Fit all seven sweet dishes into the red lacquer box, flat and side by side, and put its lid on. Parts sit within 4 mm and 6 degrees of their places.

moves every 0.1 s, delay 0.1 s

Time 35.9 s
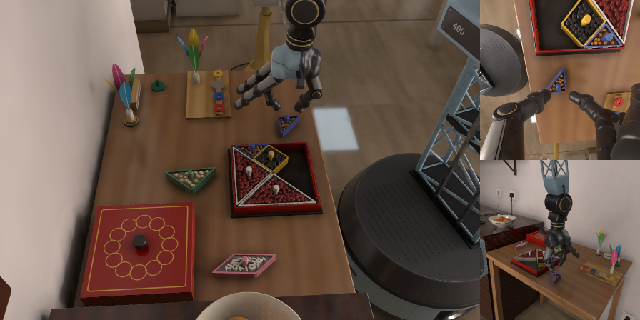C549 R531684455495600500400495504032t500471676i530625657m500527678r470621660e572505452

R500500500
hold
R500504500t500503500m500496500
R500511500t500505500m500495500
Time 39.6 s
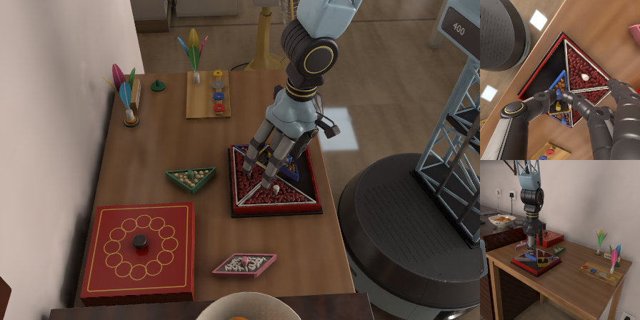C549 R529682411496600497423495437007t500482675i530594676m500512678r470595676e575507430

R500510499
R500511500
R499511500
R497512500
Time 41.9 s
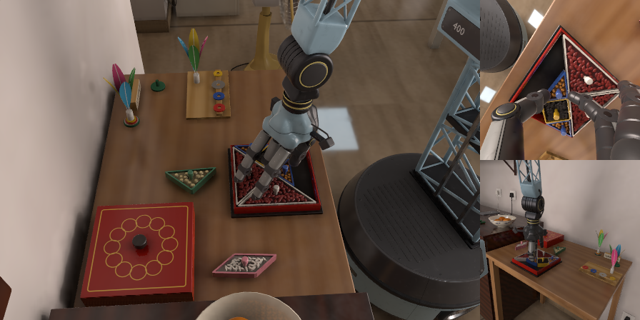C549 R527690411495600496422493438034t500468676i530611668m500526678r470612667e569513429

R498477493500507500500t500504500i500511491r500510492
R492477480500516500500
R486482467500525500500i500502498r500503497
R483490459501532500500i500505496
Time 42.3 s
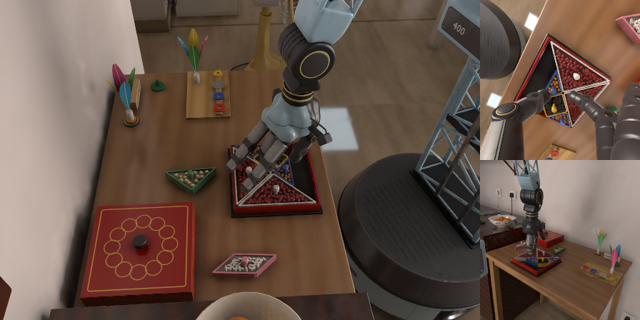C549 R525681406494600496413493451033t500470675i530621661m500527678r470624658e575508427

R483495459501535500500i500505496r500501499
R483498459500538500500i500503497r500504497
R483500459500541500500
R483501458500542500500i500501499r500502498
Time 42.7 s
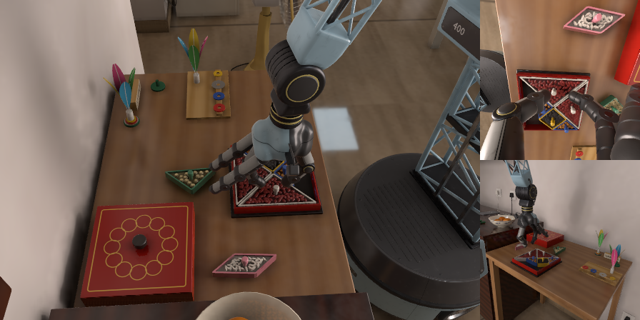C549 R518679389494600499400494500032t500471675i530623658m500527678r470624658e581511408

R483501457500542500500i500503497
R482501457500542501500
R482502457500542501500
R482504455500539500500
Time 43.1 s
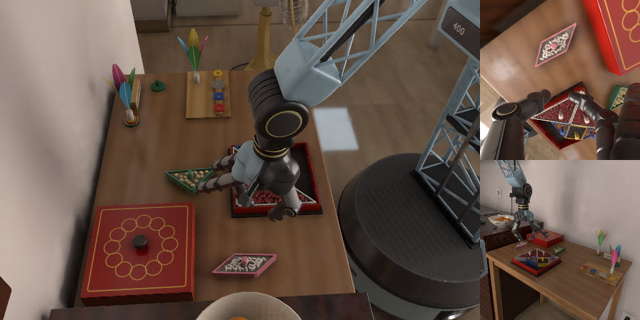C549 R511680370496600503422495562032t500471675i530622659m500527678r470625657e589524383

R482506456500535500500
R484508463500526501500
R489510473500516501500
R494508486499507501500
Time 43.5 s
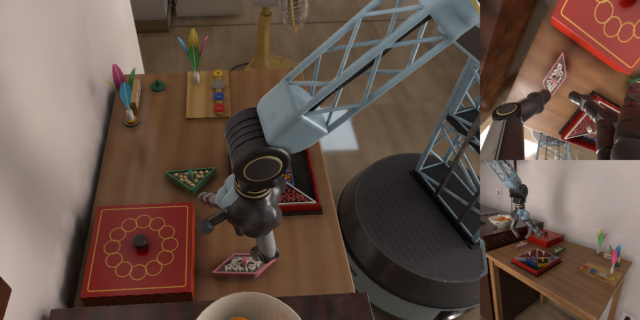C549 R505682356497600505449494586032t500471675i530622659m500527678r470625657e591535373

hold
hold
hold
hold
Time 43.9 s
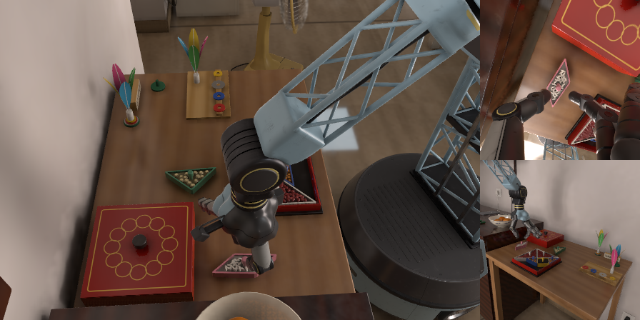C549 R504684353497600504453495588032t500471675i530622659m500527678r470625657e591538371

R500507500t500501500i500502498m500497500
R500514500t500504500m500495500
R500519500500500499500m500495500
R500516500t500504500i500503497m500495500
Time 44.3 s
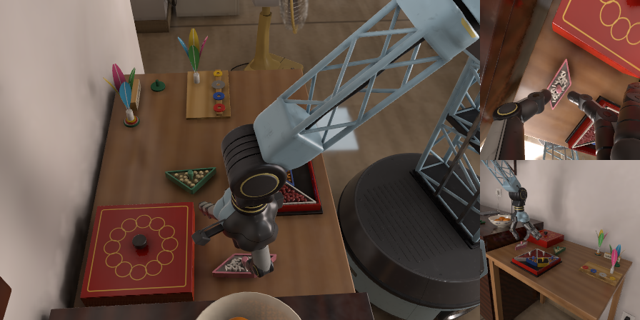C549 R504688353497600504452495588027t500473675i530621660m500523678r470625657e590540370

R500512500t500504500m500495500
R500508500t500504501m500495500
R500504500t500504501m500495500
Rt500504500m500495500
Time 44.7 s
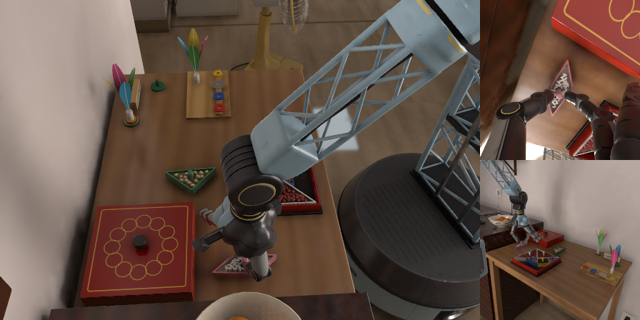C549 R504692353498600504452495588017t500477676i530621661m500518678r470625657e588544370

Rt500505500m500495500
Rt500506500m500495500
Rt500505500m500499500
Rt500503499m500494498r500499501
Rt500507497i500500499m500486494r500494505
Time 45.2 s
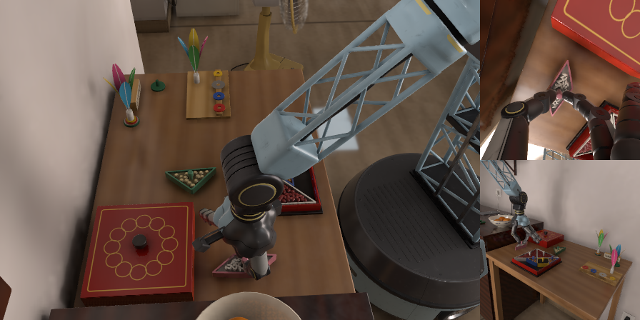C549 R504692353498600504452495588009t500482677i530621661m500514679r470625657e587544370

Rt500511494i500496503m500479490r500493506
Rt500512494i500494505m500479490r500493506
R500493501500499500500t500514494i500495504m500479490r500492506
R501481502500497500500i500496503r500492506
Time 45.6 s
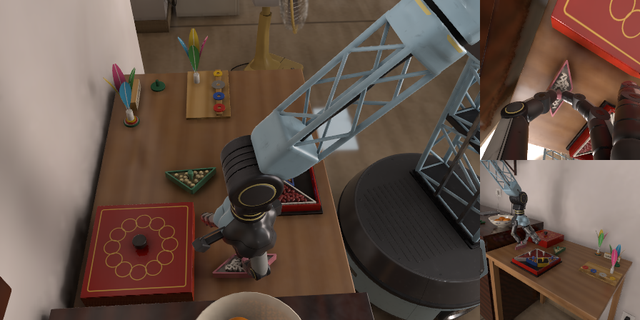C549 R504692353498600504452495588007t500483675i530613667m500512678r470618663e587544370

R506472510500491500500t500513495i500496502r500492506
R515472523500482500500i500497502r500492505
R522478535500472500500i500498501r500492505
R526484542500465500500i500495503
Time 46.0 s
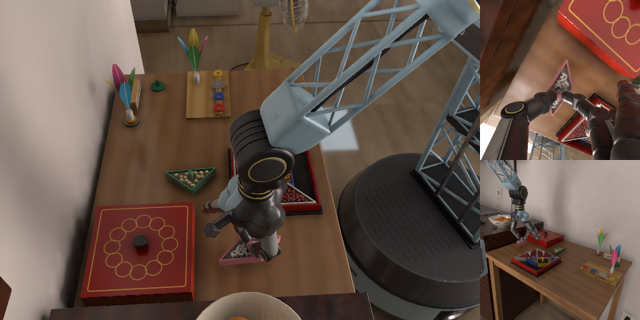C549 R508683359497600504438495578006t500483675i530609669m500512678r470607670e590534374

R528489543500460500500i500495503r500494503
R528493542501459499500
R526494541501458499500i500496502r500495502
R526495541500458499500r500495502
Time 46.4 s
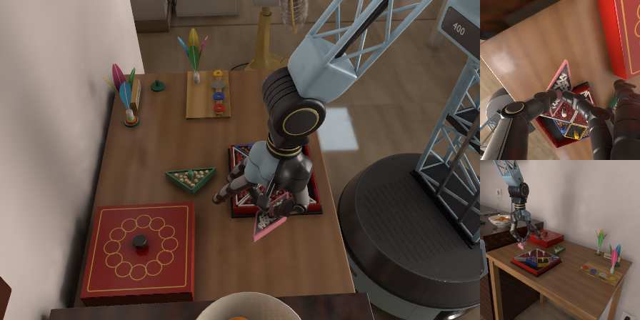C549 R519679376495600501406494533006t500483675i530604672m500512678r470600674e589518390

R526495543500458499500
R528495544500459499500i500497501r500496502
R528498543500462499500
R528502543500466499500i500497501
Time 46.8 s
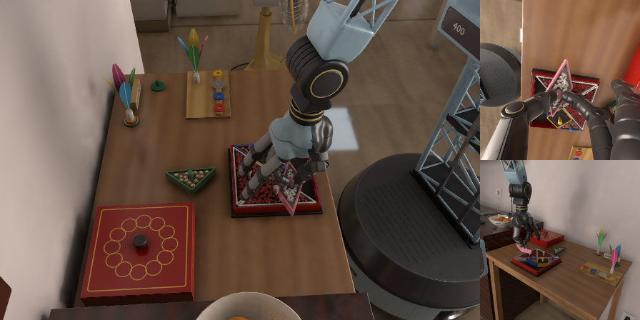C549 R530677393495600498403494475006t500483675i530600674m500512678r470596676e585507410

R523508537500475499500i500496502
R516514525500485500500
R508514512500493500500
R503508505501498499500
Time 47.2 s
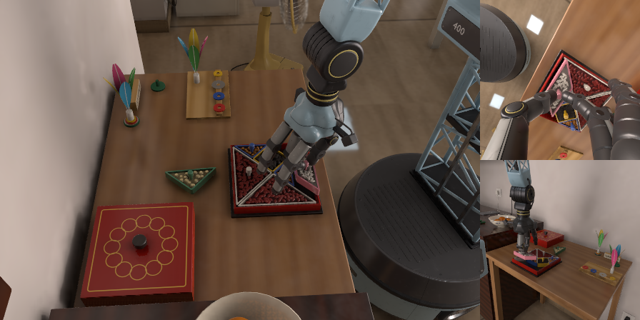C549 R538681406495600497416494447006t500483675i530596676m500512678r470594677e581504424

hold
hold
hold
R499505500500501501500
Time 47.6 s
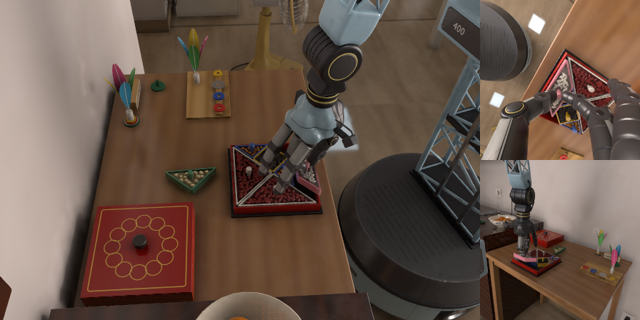C549 R538682407496600497416495446006t500483675i530595676m500512678r470594677e580505424

R499509500
R500512500
R500511500
R500511499500500501500
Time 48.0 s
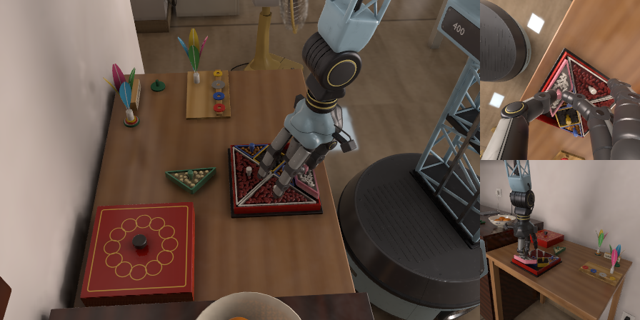C549 R538686407495600497416495447006t500483675i530595676m500512678r470594677e578507423

R499512497
R500511497
R499508498
R500504500
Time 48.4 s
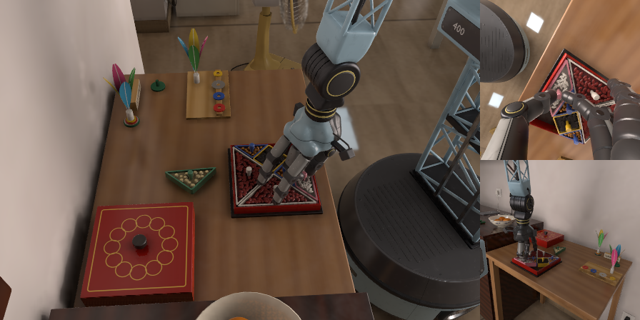C549 R538690406495600498416494447006t500483675i530595676m500512678r470594677e575511420

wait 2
R500501500t500507498m500489496
Rt500499500m500499500
Rm500501500
hold
Rt500499500m500501500
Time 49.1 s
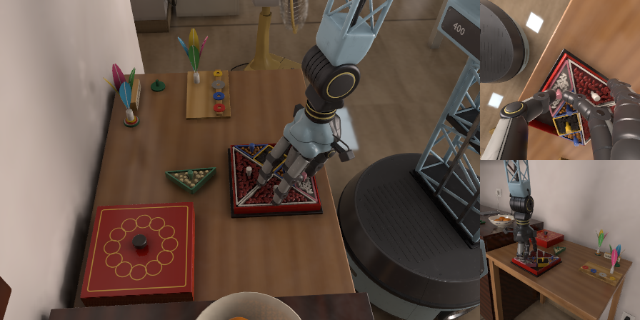C549 R538691406494600497416494447010t500481676i530595676m500514678r470594677e574511420

hold
R500499500t500495500i500502499m500505500r500502499
R500498500t500490500i500515492m500511500r500516492
R500496500t500488500i500517491m500512500r500517491
R500492501t500493500i500516490m500508500r500516490
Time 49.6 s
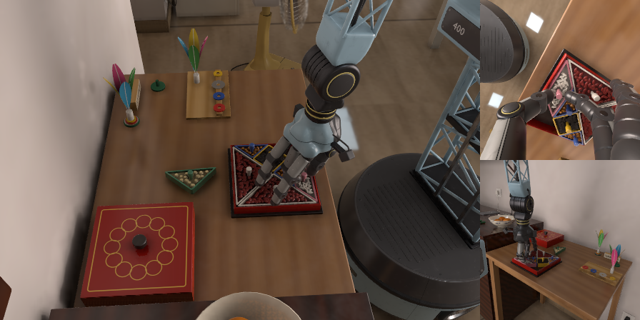C549 R538690405494600497416494447023t500475676i530603672m500521678r470603673e574511420

R498486501t500498500i500512491r500513491
R493482501500501500500r500513490
R476483501500503500500i500508494r500510492
R459488501500506499500
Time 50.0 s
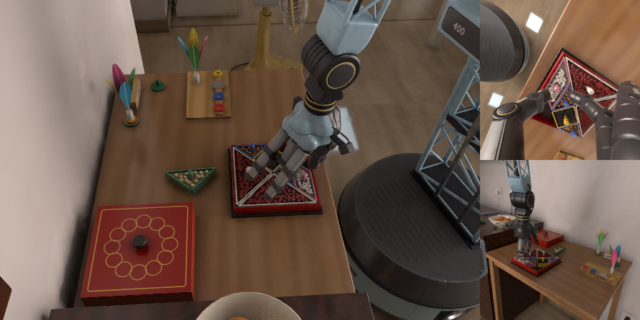C549 R536685406494600497415494447033t500471676i530614666m500527678r470621661e577508422

R444493502500508499500i500506495r500503497
R438495503500510500500i500505496e483516499
R436497503500511500500i500505496e481519496
R436498502500512500500r500503497
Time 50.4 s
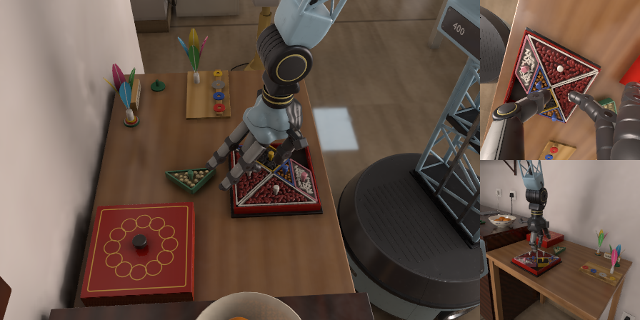C549 R513682407495600498410495458033t500471676i530619662m500527678r470622660e573511423

R436499502500512500500i500504496r500504496
R436499503500512501500
R440501503499510501500i500502498
R446503502499508501500r500503497
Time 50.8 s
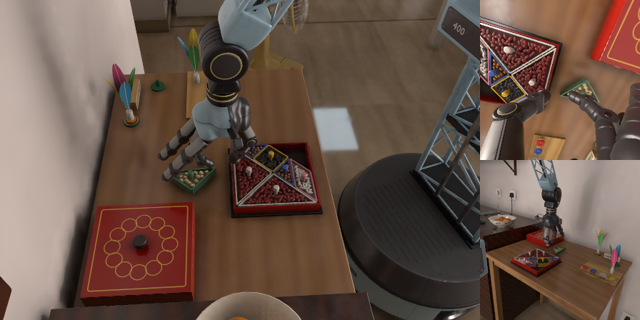C549 R488681408496600499404496474033t500471676i530624658m500527678r470622660e564521421

R461507502500505501500
R475508501
R489506500500501501500
R496502500r500503497
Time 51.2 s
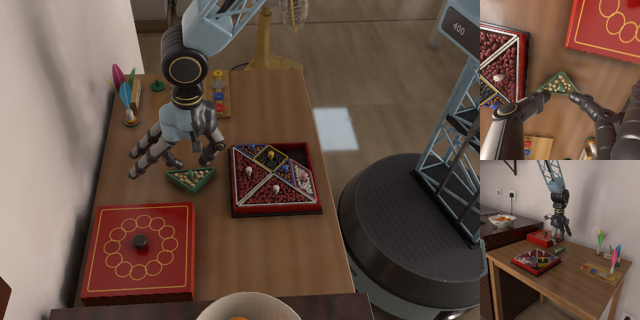C549 R473684408496600499402496479033t500471676i530625657m500527678r470621661e556531421

R500500500
hold
Rr500503497
R500504500t500503500m500496500r500505495
R500511501t500505500m500494500
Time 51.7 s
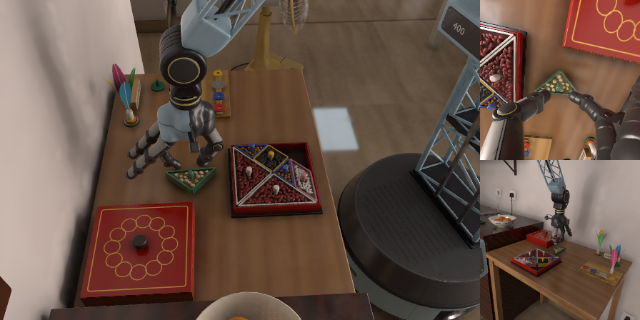C549 R473684408495600499402495480033t500471676i530625657m500527678r470619662e556532421

R500517501t500505500
R500517501t500505500m500494500
R500513500t500505500m500494500
R500510500t500505500m500494500
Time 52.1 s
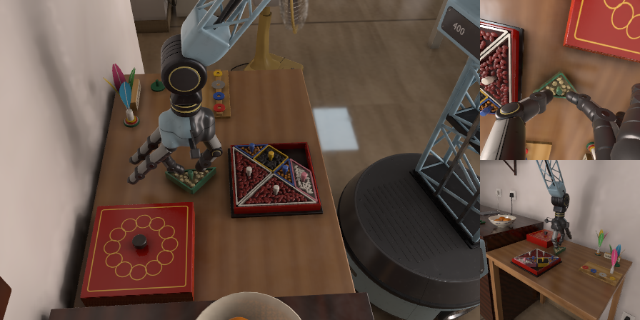C549 R473689409495600499402495480022t500476676i530625657m500521678r470619662e554535421

R500507500t500505500m500494500
Rt500505500m500494500
Rt500505500m500494500
Rt500502499m500496498
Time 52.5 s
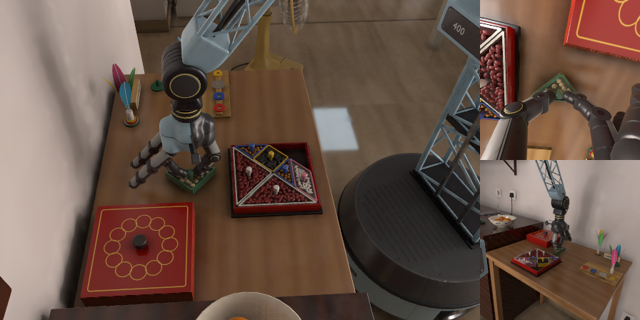C549 R473692409495600499402495480010t500481676i530625657m500514679r470619662e553537421

Rt500506497i500495504m500488494r500503497
Rt500511495i500493506m500481491r500499501
Rt500513494i500493506m500480490r500495504
Rt500513495i500492506m500480491r500494504
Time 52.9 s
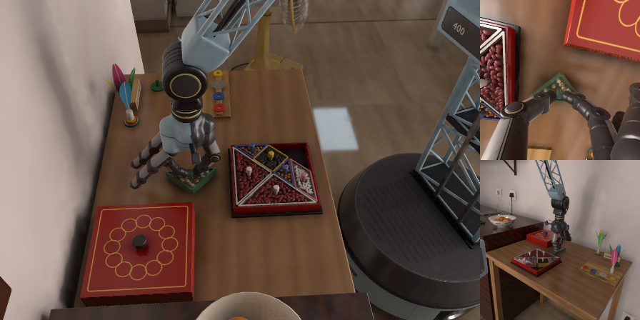C549 R473692409495600499402495480007t500482675i530621660m500513678r470618663e553537421

Ri500492506r500494505
R500497500i500492506r500493504
R501486500499497500500i500492505r500492505
R504473501499492500500i500492505r500493504
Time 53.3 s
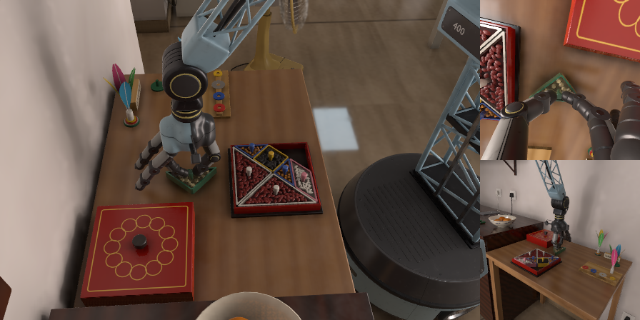C549 R473692409495600499402495480007t500483675i530612667m500512678r470610668e553537421

R516465505500480500500i500492505r500492504
R529467509501469500500i500492505r500494503
R539476512500460500500i500493504r500494503
R542485513500456500500i500496502r500494503
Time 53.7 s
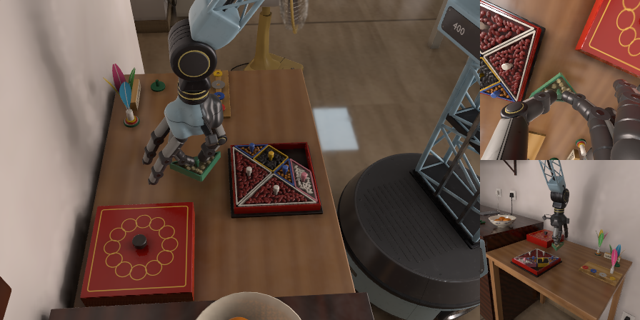C549 R479681410495600498410494456007t500483675i530602673m500512678r470601674e558526427

R542493513500453499500
R542496512500453499500
R541497513500453499500i500498500
R540498513500453499500
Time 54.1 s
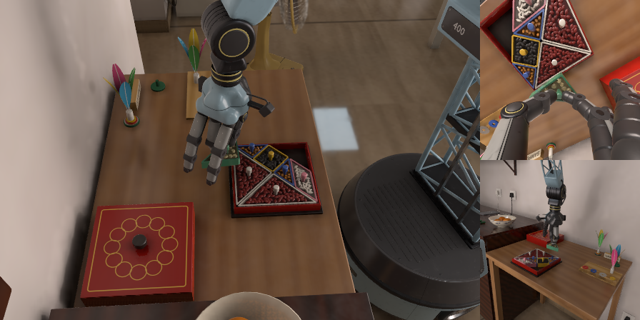C549 R498676416497600495462494408006t500483675i530598675m500512678r470595676e564513445

R540499512500452499500i500498501
R541500512500453499500
R543500513500453500500e510490524
R544501513500454500500
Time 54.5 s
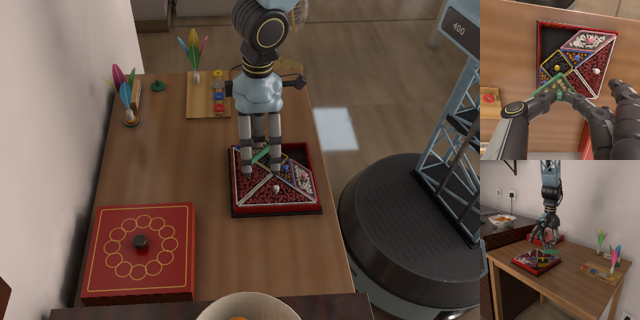C549 R512676420500600495519495402006t500483675i530596676m500512678r470595676e566510454

R546504513500458499500
R545508514500463499500
R534514510500474499500
R522516506500485500500
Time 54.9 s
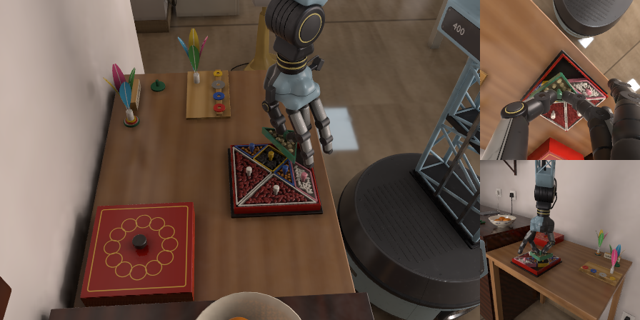C549 R530678425503600496571495430006t500483675i530596676m500512678r470595676e570506462

R510512502
hold
hold
hold
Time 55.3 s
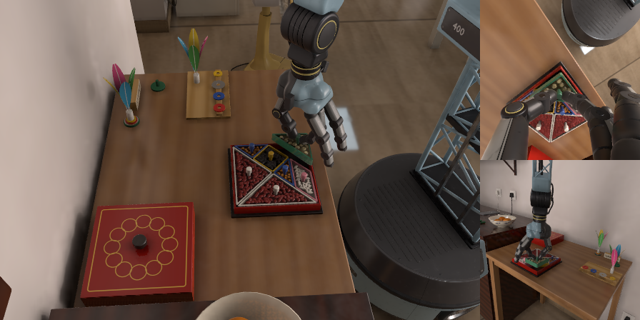C549 R536682427503600496580495440006t500483675i530596676m500512678r470595676e569508462

hold
R500504501499499500500
R500509501497498500500
R500512502
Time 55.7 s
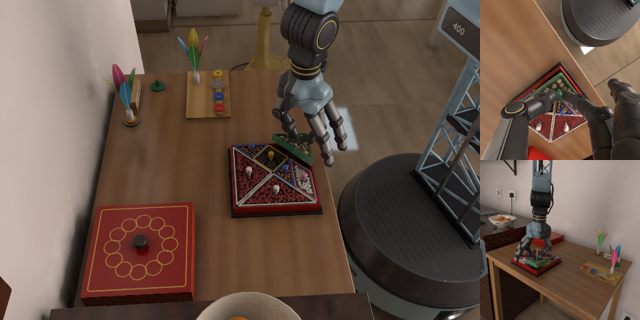C549 R536682427503600496580495440006t500483675i530596676m500512678r470595676e568508462

R500511501
R500511499
R500512499
R500511500
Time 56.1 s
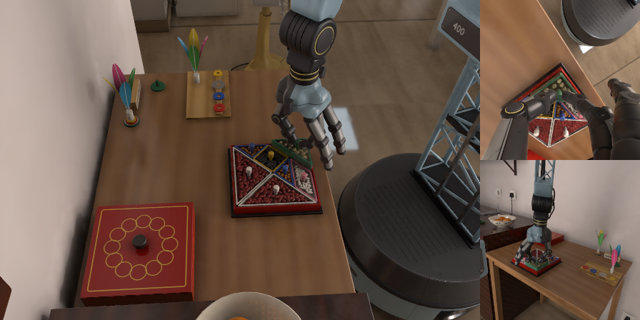C549 R536687427504600494581493442006t500483675i530596676m500512678r470595676e565512463

R500508500
R500504500
hold
hold
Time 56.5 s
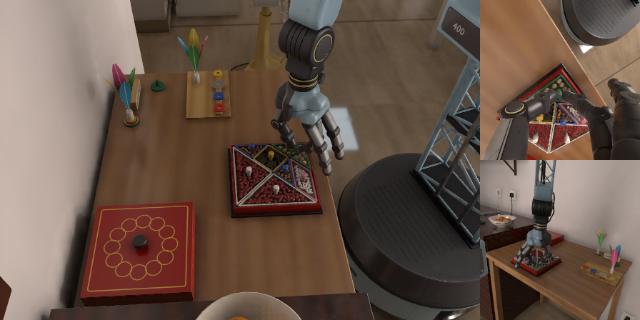C549 R536691427504600494581494442006t500483675i530596676m500512678r470595676e562514461

R500501500t500506498m500490496
R500502500t500501500m500499500
Rt500499500m500501500
hold
R501501500t500499500m500500499
R501500500t500498500m500500499
Rt500494500i500502499m500505500r500502499
R500499500t500489500i500515492m500511500r500515492
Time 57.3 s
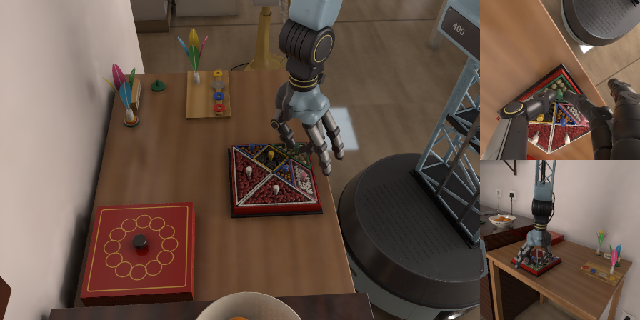C549 R536691427503600494581494442011t500481675i530596676m500515678r470595676e562514461

R500496500t500484500i500517490m500513500r500522487
R499492499t500482500i500516490m500513500r500522486
R498485498t500489500i500513490m500510500r500514490
R494481495t500496500i500512490r500509493
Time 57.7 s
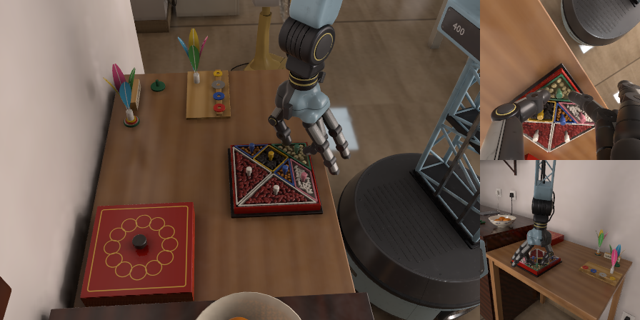C549 R536689427503600494581494442037t500467675i530611667m500527678r470615665e563513462

R480481485t500501500i500509493
R466485473500501500500i500506495r500503497
R455490463r500503497
R451492459501501500500
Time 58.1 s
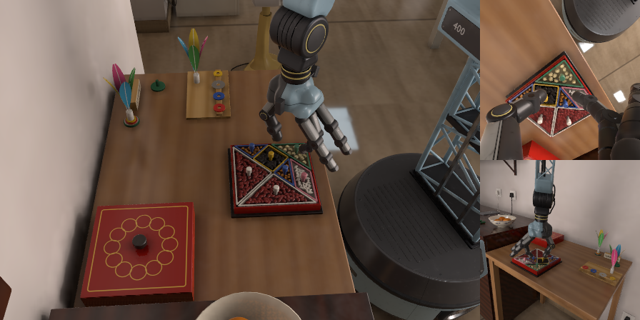C549 R528682421503600494581494441047t500463675i530625657m500533678r470622660e565511463

R449493458501501500500i500503497r500504496
R449494458501502500500
R449495458
R449495458500501501500r500503497
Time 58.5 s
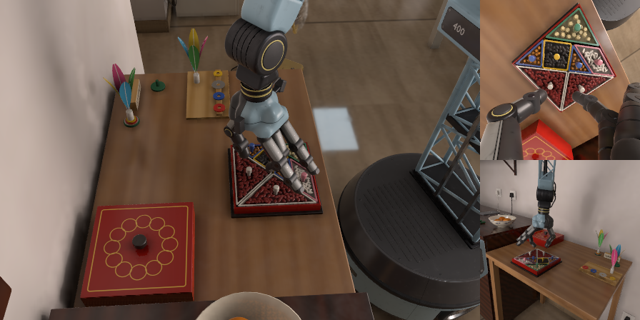C549 R508679405504600495579494440047t500464675i530622659m500533678r470621660e558519457

R449495458500501501500
R449494458500502501500
R449494458500502501500r500503497
R449495459
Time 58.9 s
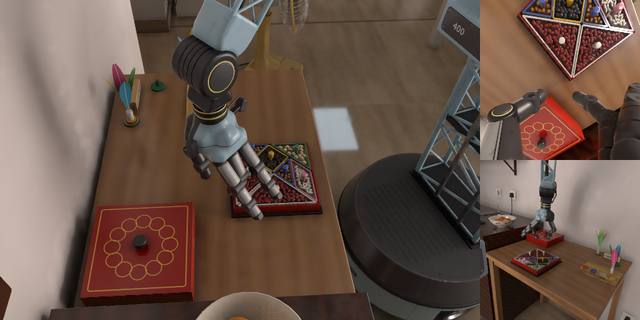C549 R488677388504600495578494438047t500464675i530622659m500533678r470621661e550531448

R450496459500501501500
R451496460501501501500r500503497
R455497462
R458499465500501501500r500503497
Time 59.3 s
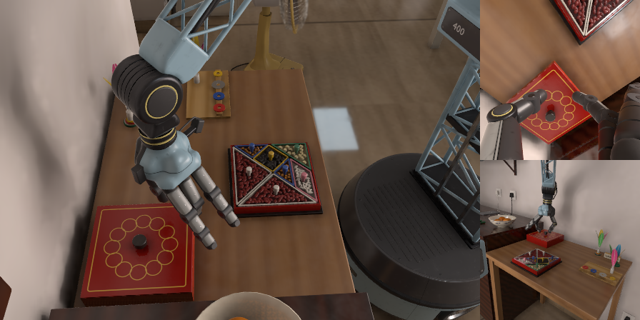C549 R465675370505600497577494437047t500464675i530623659m500533678r470619662e542552432

R467503473500501502500r500503497
R476507481r500506494
R487507490
R495504496500500501500
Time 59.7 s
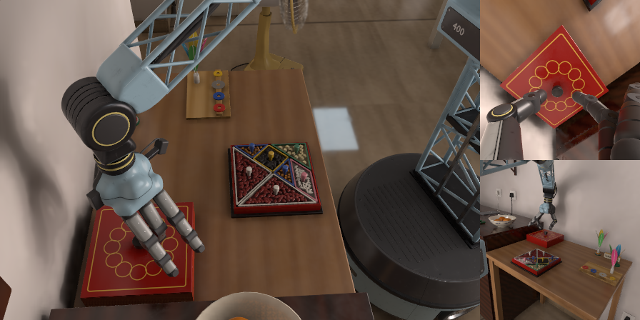C549 R454676360504600497577495436047t500464675i530623659m500533678r470617663e539565424

hold
hold
hold
R499507501t500502500i500502498m500498500
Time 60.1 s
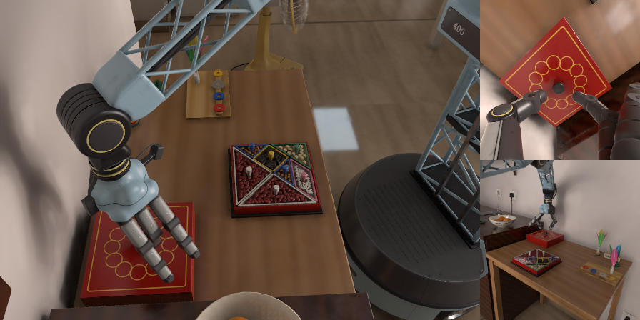C549 R453677359504600497577495436047t500464675i530623659m500533678r470619662e539567423

R500514501t500504500m500495500
R500519500
R500516500t500504500m500495500
R500511500t500504500m500495500
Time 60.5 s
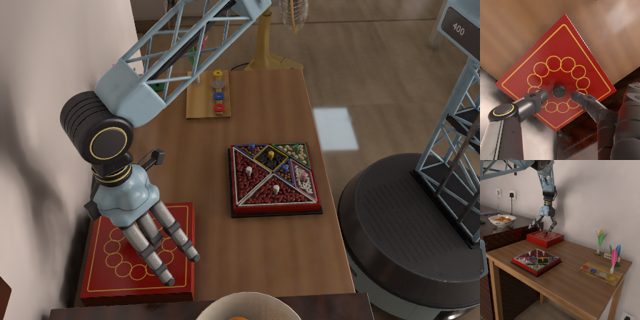C549 R452681359504600497577495436040t500466675i530622660m500530678r470619662e539570422

R500508500t500504500
R500505500t500504500m500496500
Rt500504500m500496500
Rm500496500
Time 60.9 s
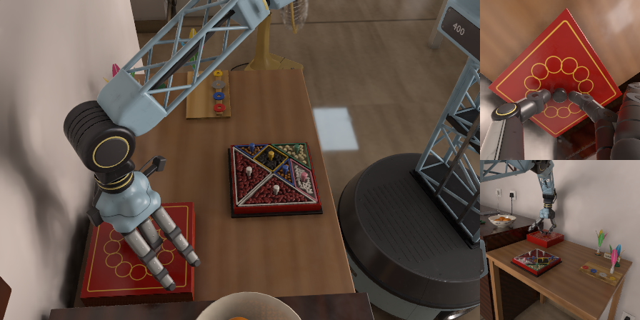C549 R452685359504600497577495436031t500471675i530621660m500525678r470619662e538572422

Rt500504500m500496500
Rm500495500
Rt500503501m500501500
Rt500503499m500493497
Rt500513496i500499500m500478491r500503498
Rt500522491i500496503m500464483r500499501
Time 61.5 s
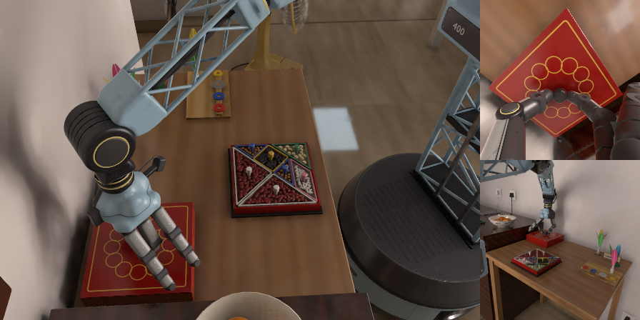C549 R452685359504600497577495436023t500475676i530621660m500521678r470619662e538572422

R501492501t500524489i500493505m500462480r500495504
R503480502t500525489i500494504m500462480r500492506
R511470508i500497502m500463481r500492506
R523470518i500499500r500494504
